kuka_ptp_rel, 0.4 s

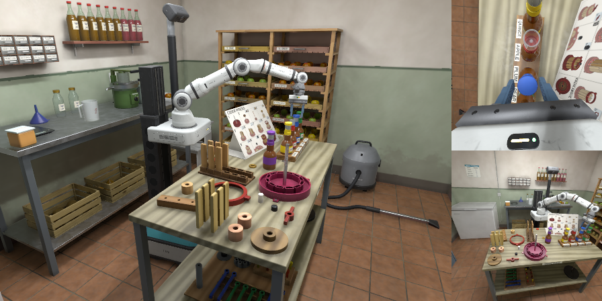R joints -24 56 51 -15 79 -66, 718 233 213, 1 -27 -96, -100 -6 1, 52. Torso joints 518. Base. Camera 902 -1566 647, -32 88 -35, 94 34 0

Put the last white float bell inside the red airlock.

PTP_REL {A1 1.53, A2 -3.04, A3 2.21, A4 -0.11, A5 0.41, A6 -1.67}
GRIP(36.1)
